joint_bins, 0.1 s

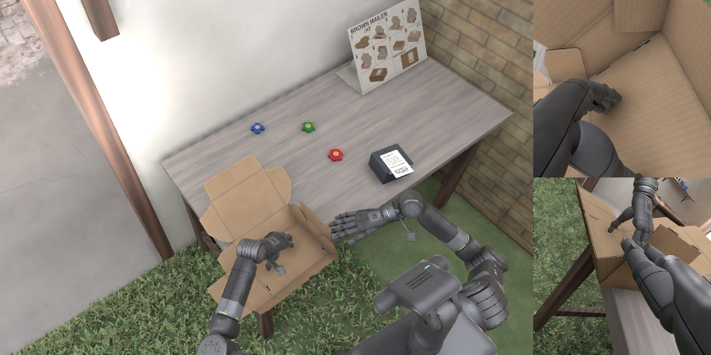R joints 27 45 -15 115 86 -71 -36, 437 -176 844, 12 27 -96, 35 89 29, 28, tips 56 104 74, 30 143 98, 3 151 105, -18 145 97, -40 123 85. L joints 66 35 -64 90 81 -62 -27, 527 75 795, 2 -2 -100, -32 95 -2, 96, tips 16 10 123, 21 -106 124, 4 -106 125, -13 -107 122, -28 -104 102. Torso joints 217. Base. Camera -31 385 2153, 52 -26 -81, -48 -87 -3

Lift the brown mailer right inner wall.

118 133 136 131 129 134 128 84 128 128 128 127 128 128 128 128 128 128 128 128 128 128 128 128 128 128 128 128 128 128 255 128 128 128 128 128 128 128 128 128 128 128 128 128 128 128 128 128 128 128
